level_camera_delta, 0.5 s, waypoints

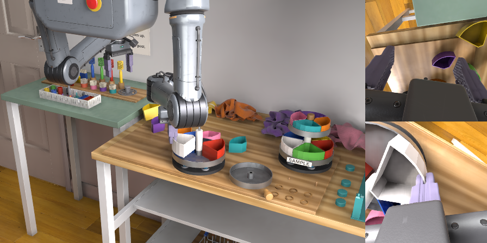R -30 715 1443, 0 100 0, -98 0 -18, 2. L -256 572 1779, 0 100 0, 73 0 69, 94. Base. Camera 830, 0 41 91, 100 -1 0

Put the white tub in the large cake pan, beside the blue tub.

R506518502501499500498 L500500500 B500500500
